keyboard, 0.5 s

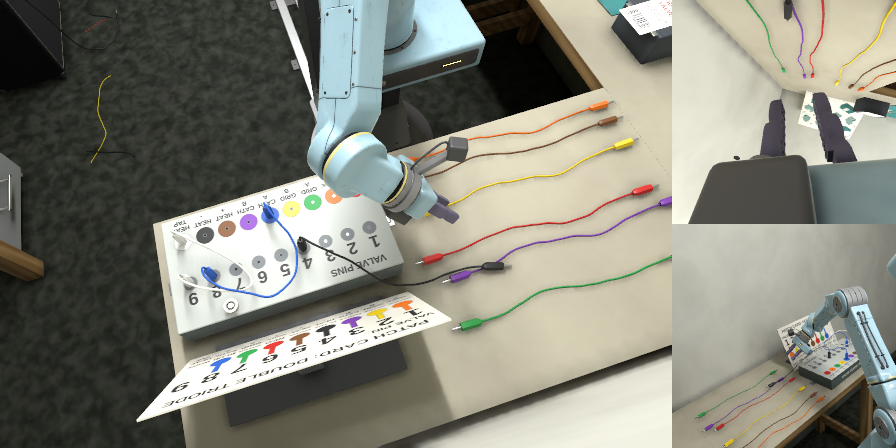R 126 614 293, 75 65 -12, -23 43 87, 27. Camera 780, -6 91 42, 100 7 0

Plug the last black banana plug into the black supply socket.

> d64 f86 s42 i24 e13 l8
